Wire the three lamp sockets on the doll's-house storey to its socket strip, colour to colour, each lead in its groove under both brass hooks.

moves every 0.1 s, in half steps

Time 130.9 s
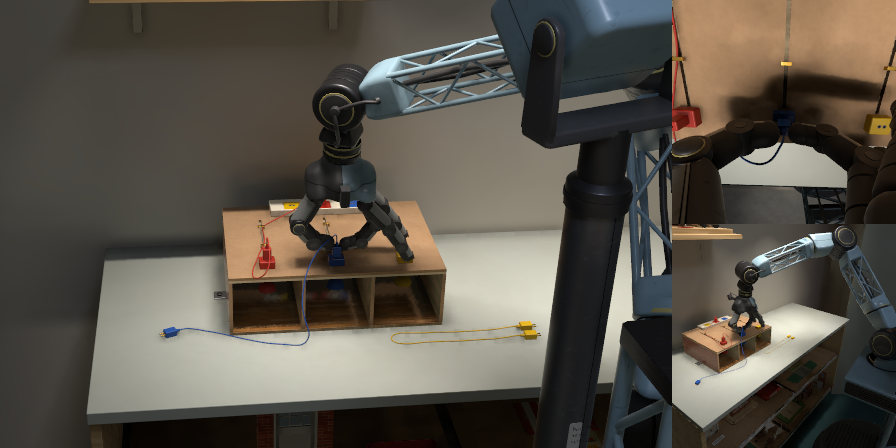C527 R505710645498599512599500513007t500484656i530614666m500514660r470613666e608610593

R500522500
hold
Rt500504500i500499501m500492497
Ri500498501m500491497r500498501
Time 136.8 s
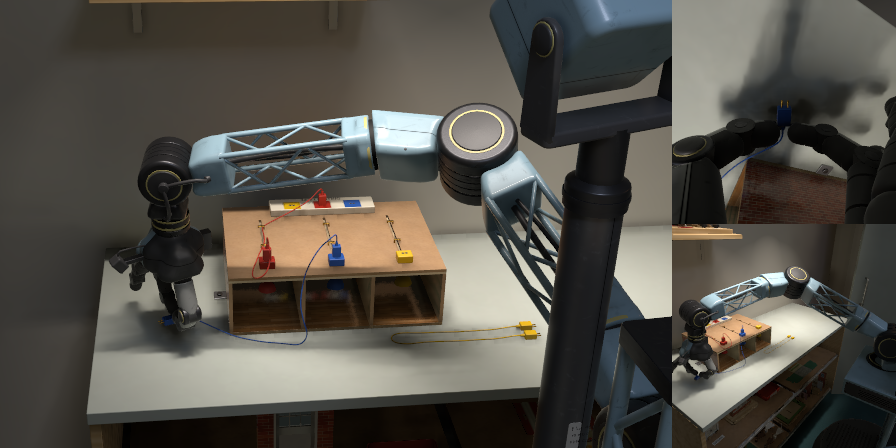C527 R439736631499599512451489587007t500484658i530610668m500514660r470610668e554653612

R500464496500524502500
R505426492500550504500
R512390481501568506500
R519384472501578506500
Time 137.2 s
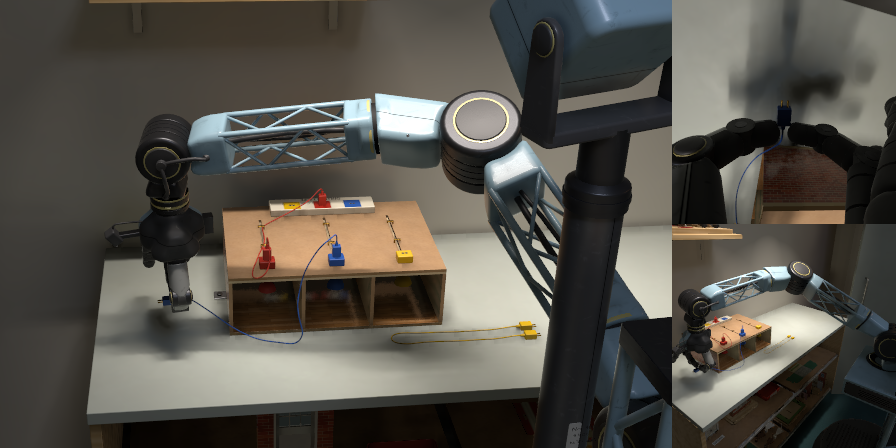C527 R440724629500599512479488597007t500484658i530610669m500514660r470610668e555645608

R525384466499582506500
R532390463499582506500
R546408460502582504500r500499500
R561428453502582504500i500498501m500496499r500498501
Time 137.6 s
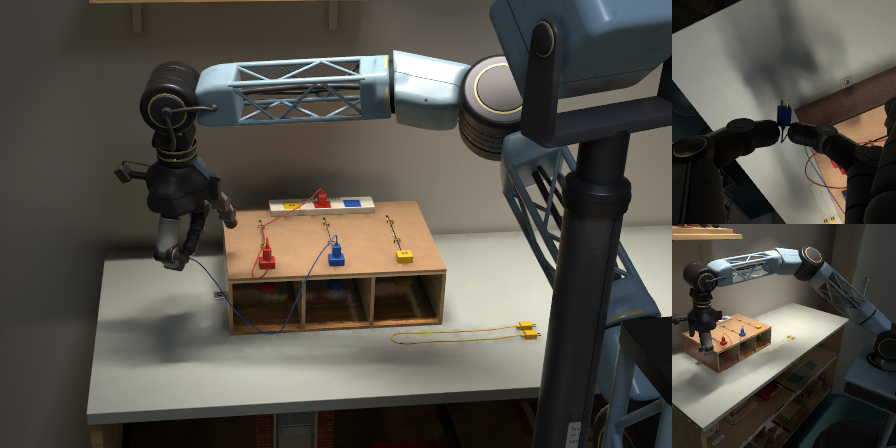C527 R445704623502599512530488595007t500484658i530610669m500514660r470610668e560629600

R581452453501582506500r500497502e567414452
R598472463501582506500t500503499i500497501m500496498
R614490489502578504500i500498501r500498502
R621506517502572504500
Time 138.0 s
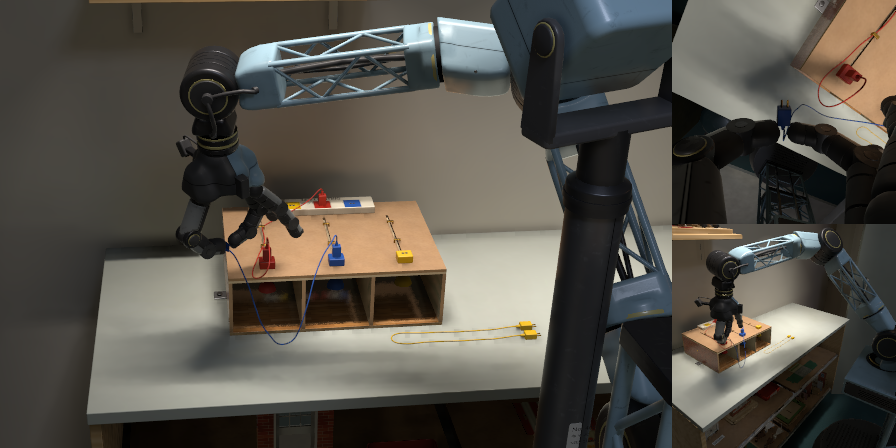C527 R466695615505599513582489557007t500484658i530606670m500514660r470607670e576612590

R622520546502562502500
R617524563504552500500
R593524581506540499500i500499501r500501499
R570518591512530499500
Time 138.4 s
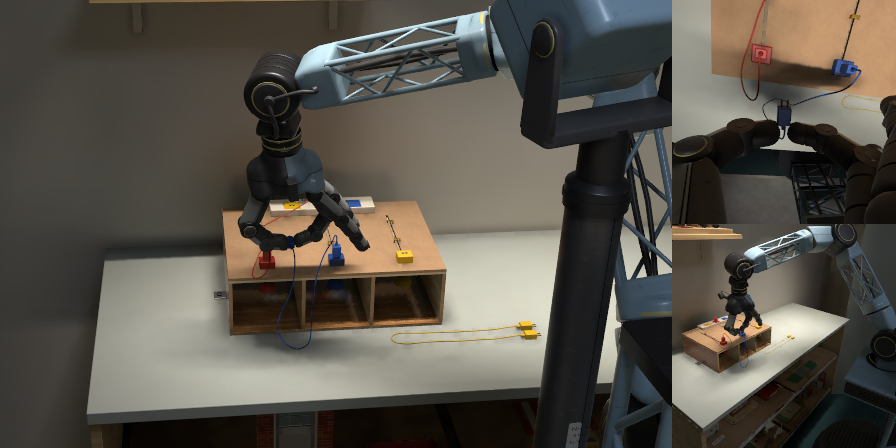C527 R488699627508599513597489521007t500484658i530606670m500514660r470606671e591605585

R537512598518516498500
R509508597525504494500i500500499r500499500
R498520588525498494500i500500499
R501538574525496494500
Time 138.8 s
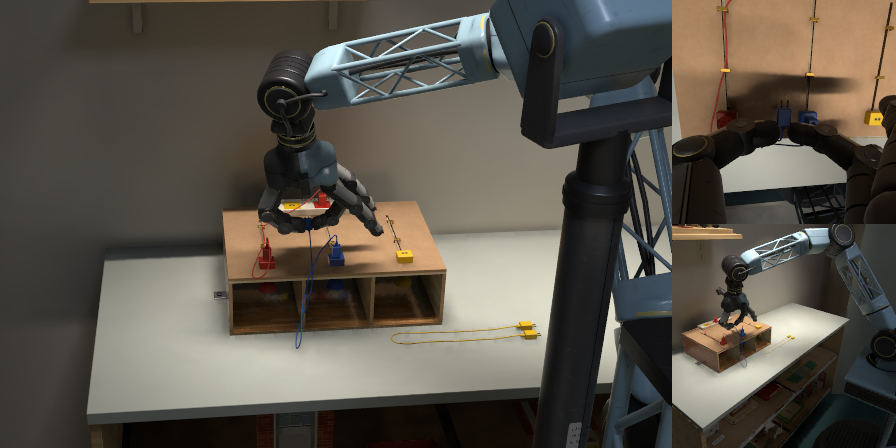C527 R493702647512596526598485512007t500484658i530605671m500514660r470606670e589607587

R512548561523496494500
R517550550520496496500i500500501
R535538535514496497500
R552520523
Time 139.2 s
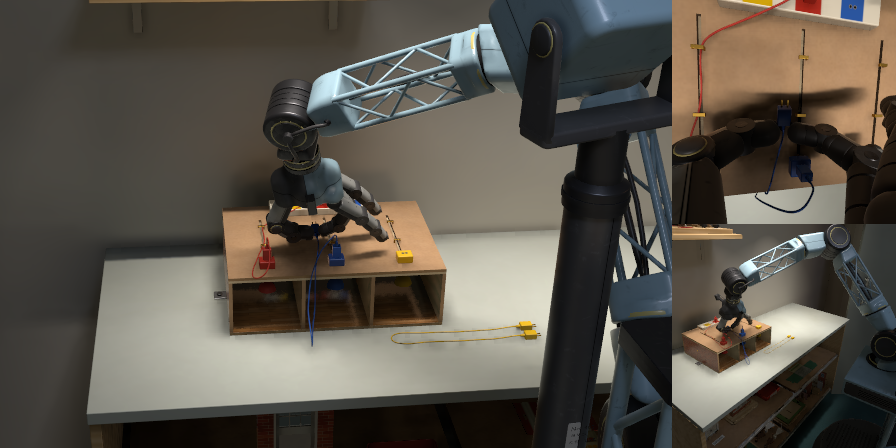C527 R497711658514591538597480512007t500484658i530606671m500514660r470606671e588609589

R556506523504494500500
R547504531502488500500t500502498i500501499m500497498r500501500
R528504543500482500500i500503498r500503499
R510502547500478500500t500502499r500503498
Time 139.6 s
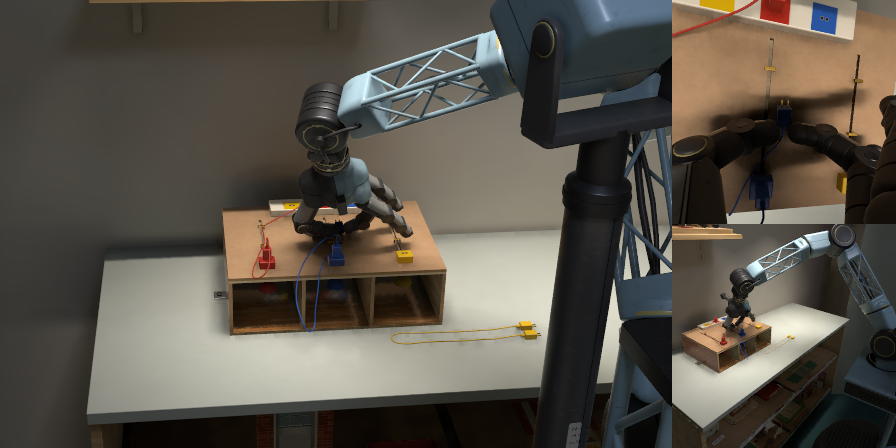C527 R507712663512591540596480517007t500484658i530606671m500514660r470607670e596607589

R501502534500484500500i500503498
Rt500502499i500501499m500496498
R500498500i500499500r500499501
Ri500499500r500499501
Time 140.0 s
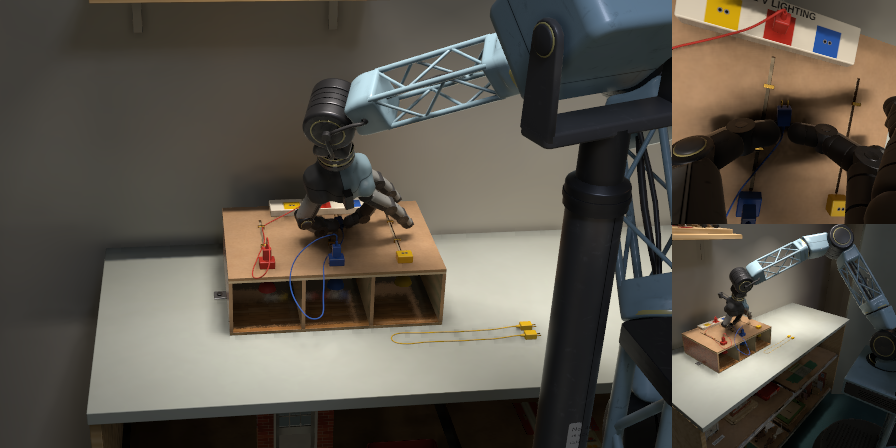C527 R507712669508591541595480526007t500484658i530608669m500514660r470609669e598609591

Ri500501500r500501500
R500500500i500502499
Ri500502499r500501499
hold
R500504500
R500508500
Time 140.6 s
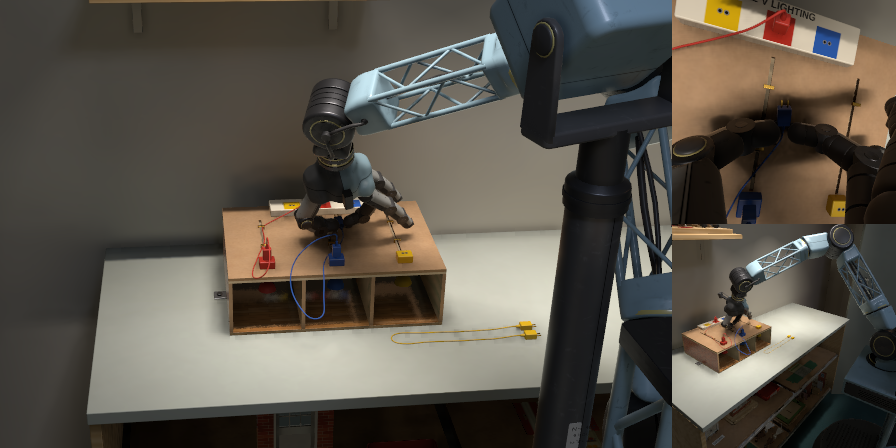C527 R507713669508591541595480526007t500484658i530610668m500514660r470609668e598609591

R500512500
R500510500
R500508498
R500506498
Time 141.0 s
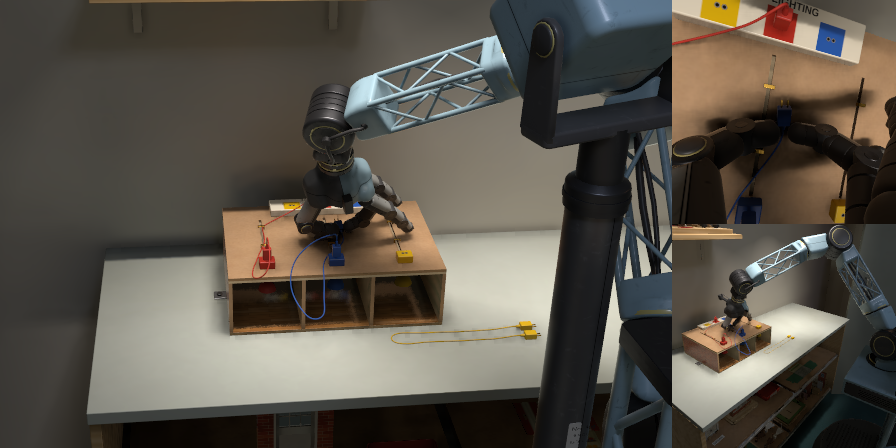C527 R507715669508591541595480526007t500484658i530610668m500514660r470609668e597610592

hold
R500502500
R500502500
R500504500
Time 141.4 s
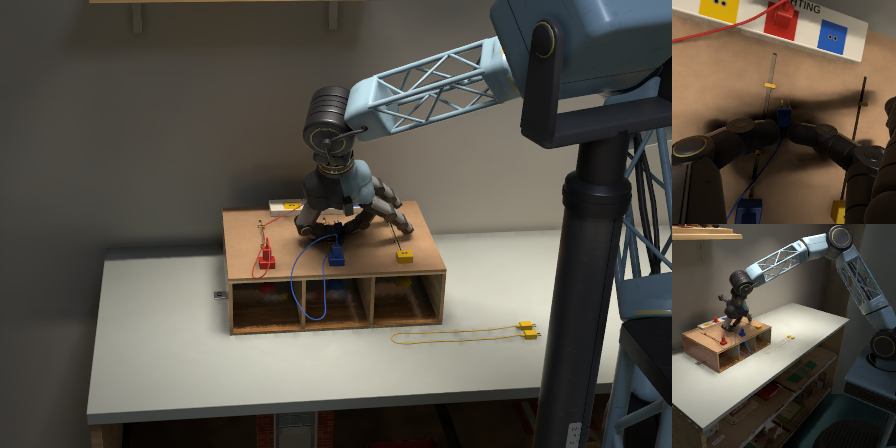C527 R507716669508591541595480526007t500484658i530610668m500514660r470609668e597610592

R500504500
R500500500
hold
hold
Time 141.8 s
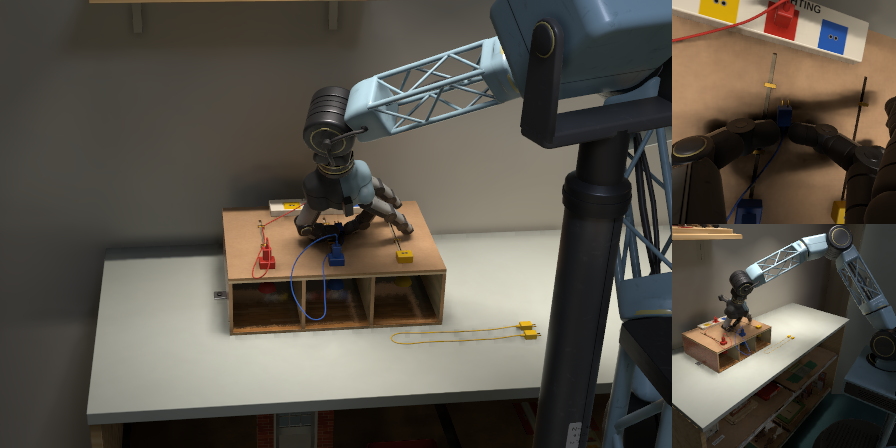C527 R507716669508591541595480526007t500484658i530610668m500514660r470609668e597610592

hold
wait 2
R490498497
R478496494
R469498491
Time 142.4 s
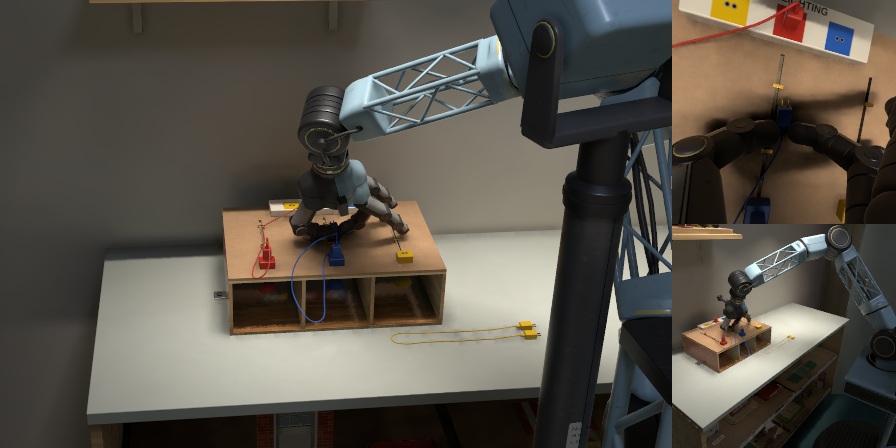C527 R504715668508591541595480526007t500484658i530610668m500514660r470609668e596610592

R467500491
R467500493
R466500495500498500500
R472500503
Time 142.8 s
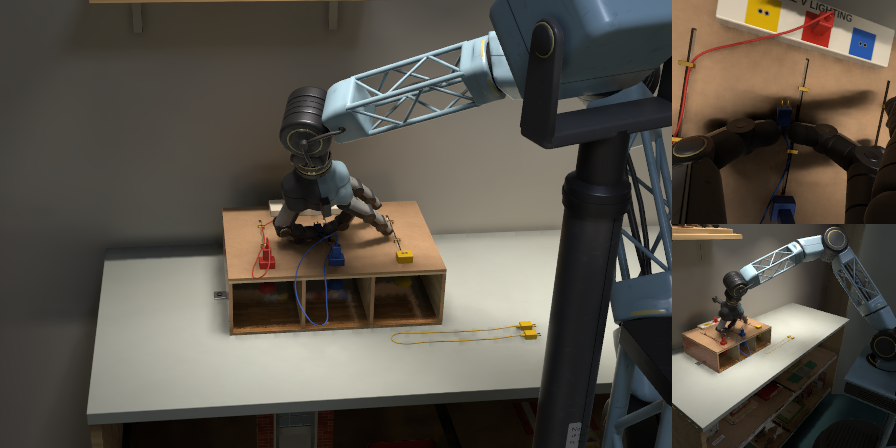C527 R498715666508591541594480526007t500484658i530610668m500514660r470609668e591612594

R477498512500502500500
R484494517500510500500
R493490515500518500500
R496488522500524500500
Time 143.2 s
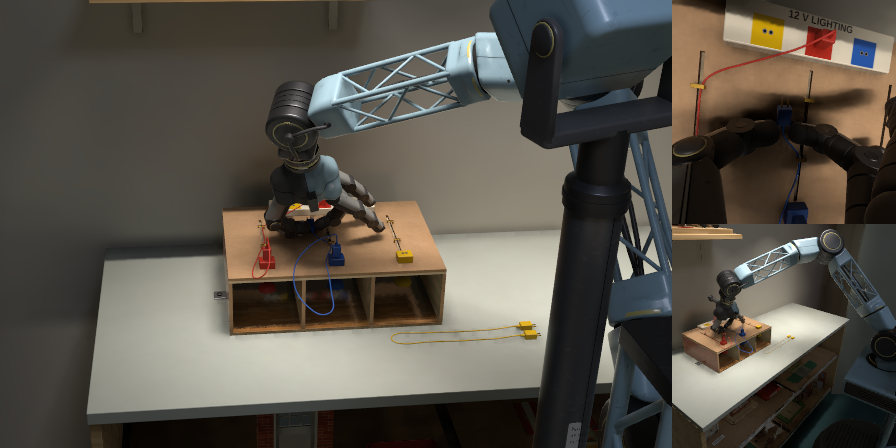C527 R494714670511591540596480518007t500484658i530610668m500514660r470609668e587615596

R497490532500526500500
R496496546500524500500
R497500552502522500500
R500506544502516500500
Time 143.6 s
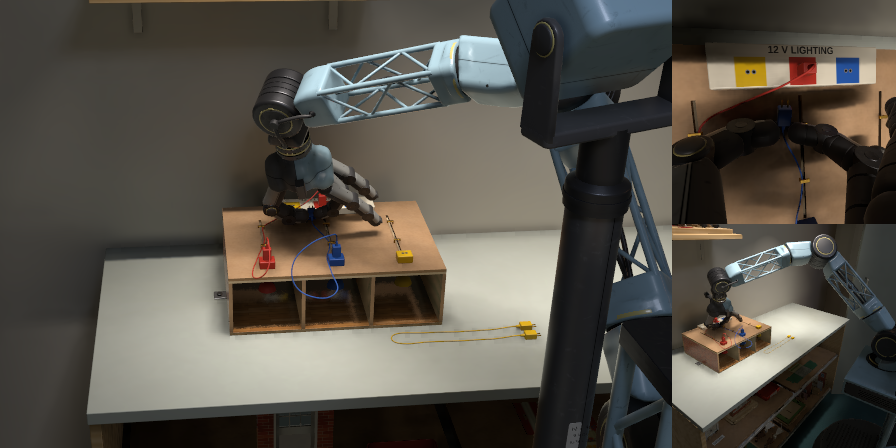C527 R494713679518591538598480502007t500484658i530610668m500514660r470609668e581620599

R503510530502508500500
R513510515500504500500
R521508508
R528504505
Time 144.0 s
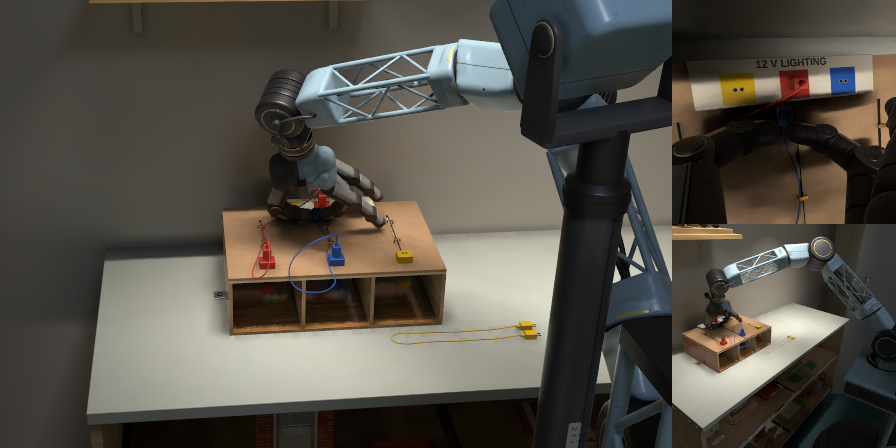C527 R496715682519591537598480499007t500484658i530610668m500514660r470609668e580622601

R530500505
R532498503
R532500503
R532500505
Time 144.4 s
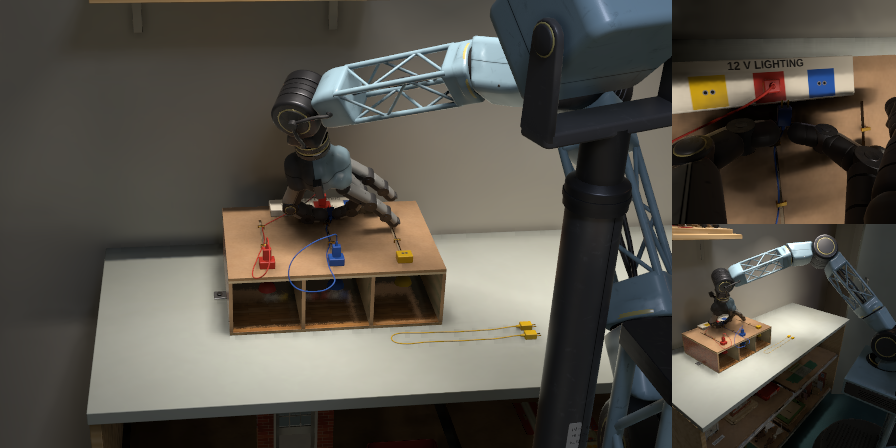C527 R503715683519591537598480499007t500484658i530610668m500514660r470609668e585620600

R530500505
R520500502
hold
hold
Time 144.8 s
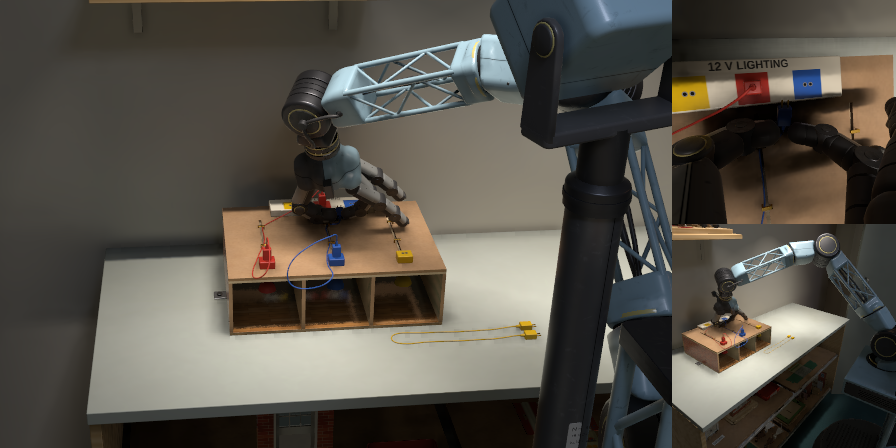C527 R506715683519591537598480499007t500484658i530610668m500514660r470609668e588619600

hold
R510492497482496504500
R519488494463494509500
R530490501453494512500
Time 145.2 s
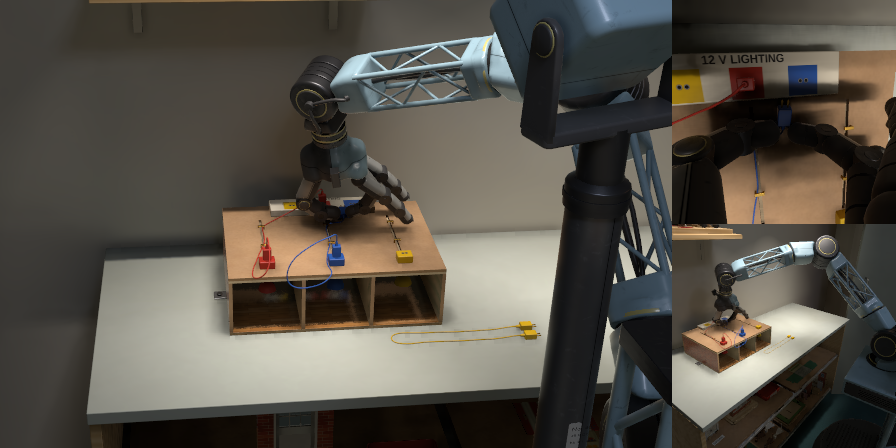C527 R508714682515596523599484504007t500484658i530610668m500514660r470609668e591621602

R528496503449492511500
R526500504449492511500
R525502508455494512500
R515504507471496507500i500499500
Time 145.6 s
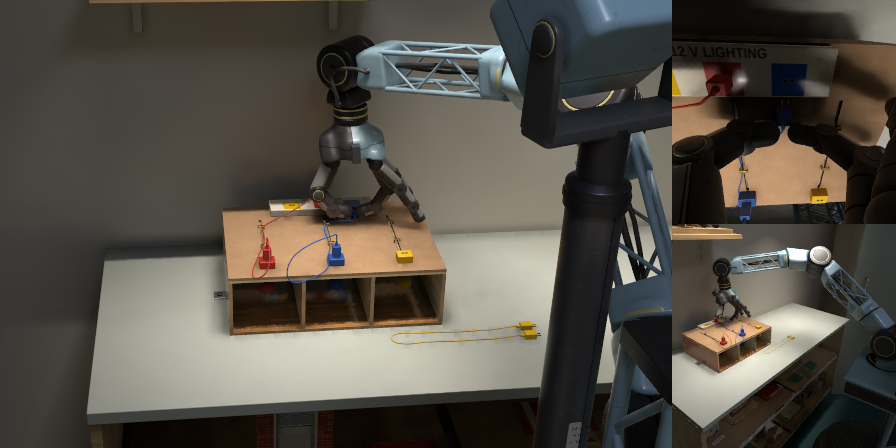C527 R513714683507599491599495513007t500484658i530610668m500514660r470610668e595633612

R505502509i500498501r500498501
R499500506496500500500
R499498506r500499500
R502496504502500502500i500501500r500501499
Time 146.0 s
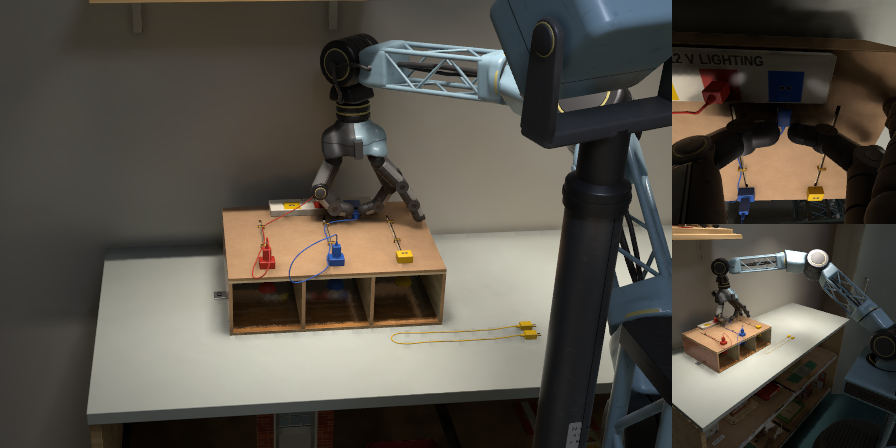C527 R513714684506599488599495513007t500484658i530608669m500514660r470608669e595637614

R500492502504500504500i500502499r500502499
R502490504505500509500
R501490506505500509500
R501490506506500505500
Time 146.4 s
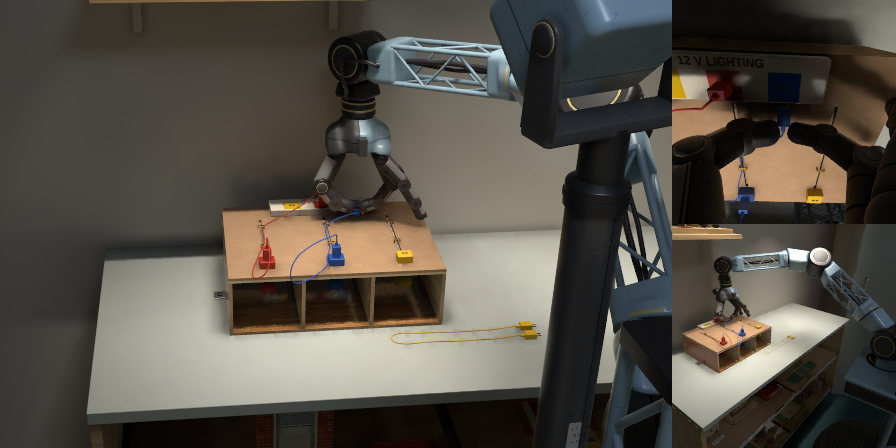C527 R513712685501600492599500513007t500484658i530610668m500514660r470610668e598635613

R498492504506500503500
R497494506506500501500
R501492508506500501500
R499492508506500501500
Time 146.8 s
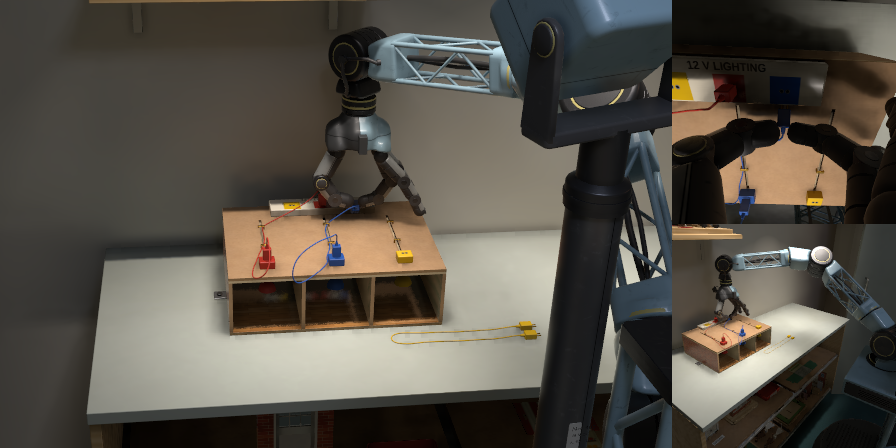C527 R513711686501600496599500513007t500484658i530610668m500514660r470610668e599634612

R499494506506500503500
R499494506506500503500
R501494508506500501500
hold
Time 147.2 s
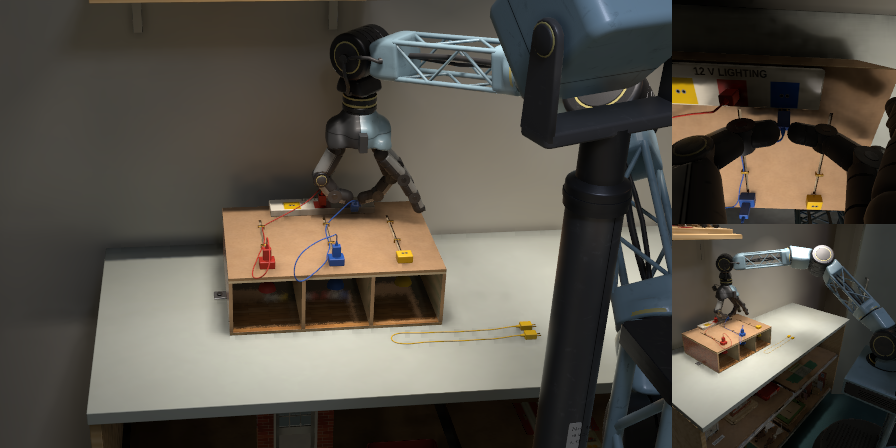C527 R513710688500600500599500513007t500484658i530610668m500514660r470610668e599632612

R500498502
R500494498
R500488496
R500484496
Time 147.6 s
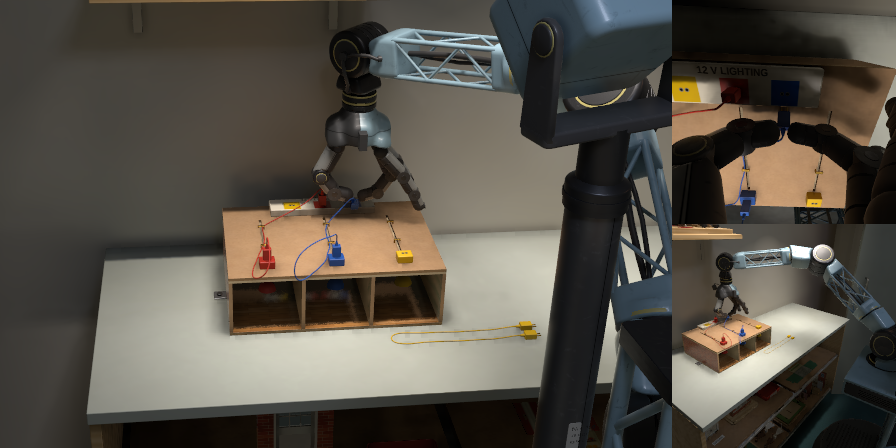C527 R513708687500600500599500513007t500484658i530610668m500514660r470610668e599632611

R502484498
R500490498
hold
hold
hold
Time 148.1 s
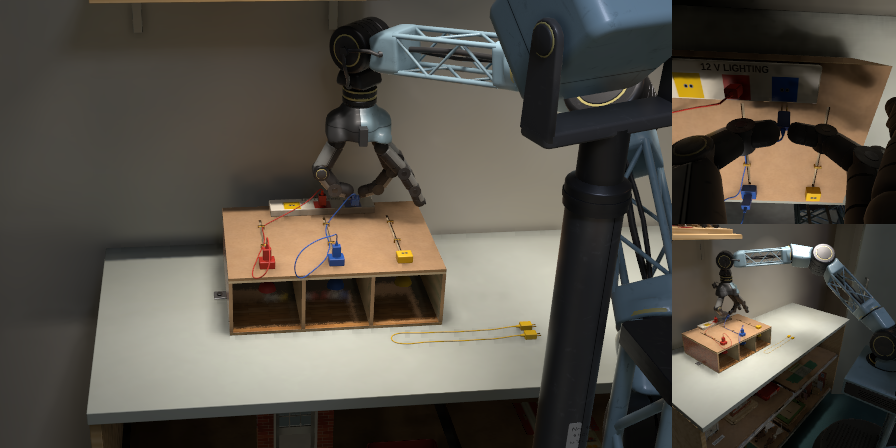C527 R513706687500600500599500513007t500484658i530610668m500514660r470610668e599631610

R499500512
R498500522
R498504526
R496504522
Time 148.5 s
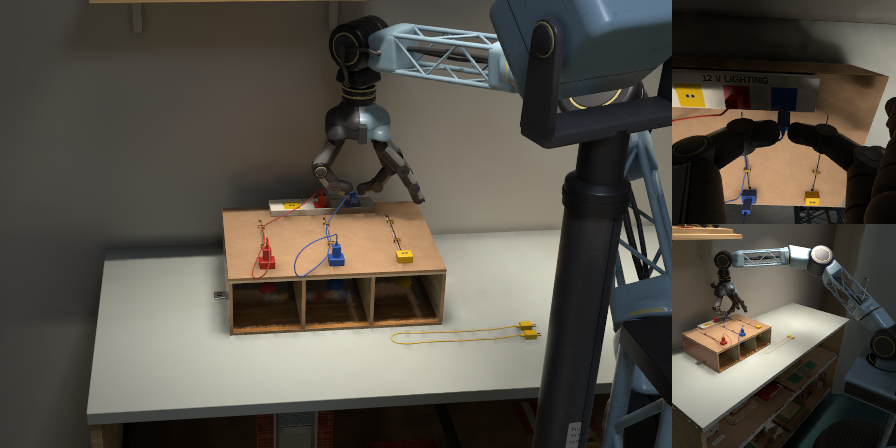C527 R512707691500600500599500513007t500484658i530610668m500514660r470610668e597633612

R497502512
R497502506
hold
hold
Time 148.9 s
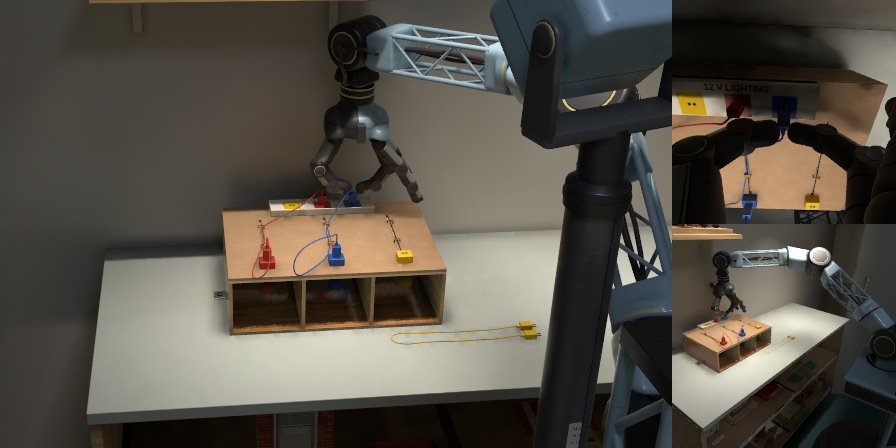C527 R512707692500600500599500513007t500484658i530610668m500514660r470610668e596635613

hold
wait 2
R502500498
R502502498
hold
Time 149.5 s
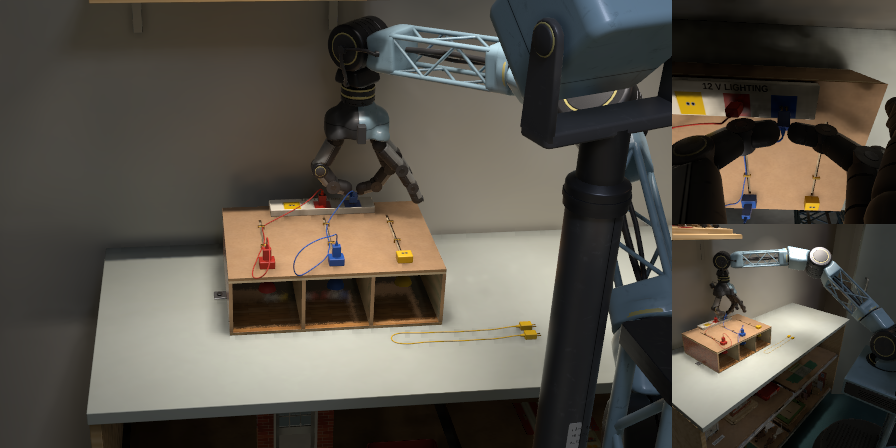C527 R512707692500600500599500513007t500484658i530610668m500514660r470610668e596635613

R500502500
R500502498
R500502500
R500502502
